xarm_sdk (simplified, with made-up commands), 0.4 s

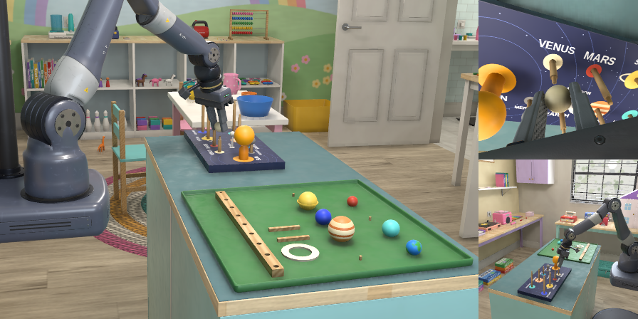R 512 286 102, 25 15 -96, -53 85 0, 28. Base. Camera 104 -1400 523, 26 92 -29, 97 -26 3
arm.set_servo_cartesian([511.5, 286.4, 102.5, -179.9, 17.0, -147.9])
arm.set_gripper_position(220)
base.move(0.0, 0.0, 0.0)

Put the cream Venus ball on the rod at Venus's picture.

arm.set_servo_cartesian([511.9, 284.5, 101.7, -179.9, 17.0, -147.9])
arm.set_gripper_position(6)
base.move(0.0, 0.1, 0.0)
